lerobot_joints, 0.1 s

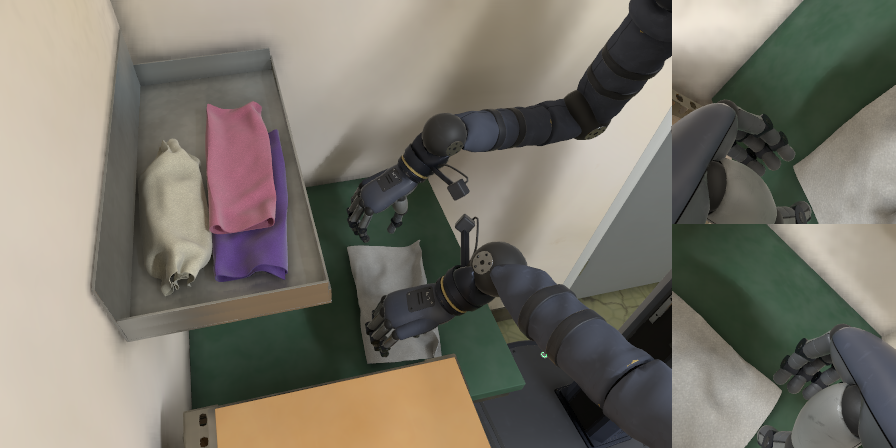R joints -7 17 0 110 14 -63 5, 467 -274 76, 4 0 -100, 100 3 4, 38, tips 15 20 124, 21 74 125, 4 73 126, -12 74 122, -28 75 109. L joints 59 11 -100 87 18 -64 83, 505 -66 76, 4 0 -100, -96 26 -4, 37, tips 15 -21 124, 21 -72 125, 4 -73 125, -13 -73 122, -28 -75 110. Torso joints 916. Camera 713 286 818, -18 -62 -76, -96 28 -1
{"right_j1.pos": -7.2, "right_j2.pos": 16.8, "right_j3.pos": -0.5, "right_j4.pos": 110.4, "right_j5.pos": 13.9, "right_j6.pos": -63.3, "right_j7.pos": 5.0, "right_grip.pos": 40, "right_thumb_x.pos": 14.7, "right_thumb_y.pos": 20.5, "right_thumb_z.pos": 124.1, "right_index_x.pos": 21.1, "right_index_y.pos": 73.5, "right_index_z.pos": 125.5, "right_middle_x.pos": 4.1, "right_middle_y.pos": 73.4, "right_middle_z.pos": 125.5, "right_ring_x.pos": -12.5, "right_ring_y.pos": 74.0, "right_ring_z.pos": 121.7, "right_little_x.pos": -27.8, "right_little_y.pos": 75.3, "right_little_z.pos": 109.1, "left_j1.pos": 58.6, "left_j2.pos": 10.8, "left_j3.pos": -100.2, "left_j4.pos": 86.6, "left_j5.pos": 18.0, "left_j6.pos": -64.0, "left_j7.pos": 83.0, "left_grip.pos": 39, "left_thumb_x.pos": 15.2, "left_thumb_y.pos": -20.5, "left_thumb_z.pos": 124.2, "left_index_x.pos": 21.5, "left_index_y.pos": -72.5, "left_index_z.pos": 125.1, "left_middle_x.pos": 3.7, "left_middle_y.pos": -72.7, "left_middle_z.pos": 125.4, "left_ring_x.pos": -13.0, "left_ring_y.pos": -73.4, "left_ring_z.pos": 121.8, "left_little_x.pos": -27.8, "left_little_y.pos": -75.0, "left_little_z.pos": 109.6, "t1.pos": 916.4}

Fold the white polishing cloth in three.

{"right_j1.pos": -4.5, "right_j2.pos": 16.7, "right_j3.pos": -1.2, "right_j4.pos": 106.5, "right_j5.pos": 13.9, "right_j6.pos": -62.5, "right_j7.pos": 4.5, "right_grip.pos": 40, "right_thumb_x.pos": 14.8, "right_thumb_y.pos": 21.2, "right_thumb_z.pos": 124.1, "right_index_x.pos": 21.0, "right_index_y.pos": 72.7, "right_index_z.pos": 125.4, "right_middle_x.pos": 4.2, "right_middle_y.pos": 72.6, "right_middle_z.pos": 125.5, "right_ring_x.pos": -12.4, "right_ring_y.pos": 73.3, "right_ring_z.pos": 121.6, "right_little_x.pos": -27.8, "right_little_y.pos": 75.1, "right_little_z.pos": 109.1, "left_j1.pos": 58.2, "left_j2.pos": 9.6, "left_j3.pos": -99.8, "left_j4.pos": 82.5, "left_j5.pos": 18.5, "left_j6.pos": -61.4, "left_j7.pos": 81.7, "left_grip.pos": 39, "left_thumb_x.pos": 15.1, "left_thumb_y.pos": -20.3, "left_thumb_z.pos": 124.2, "left_index_x.pos": 21.4, "left_index_y.pos": -72.5, "left_index_z.pos": 125.0, "left_middle_x.pos": 3.7, "left_middle_y.pos": -72.4, "left_middle_z.pos": 125.4, "left_ring_x.pos": -13.0, "left_ring_y.pos": -73.0, "left_ring_z.pos": 121.8, "left_little_x.pos": -27.8, "left_little_y.pos": -74.6, "left_little_z.pos": 109.6, "t1.pos": 916.4}
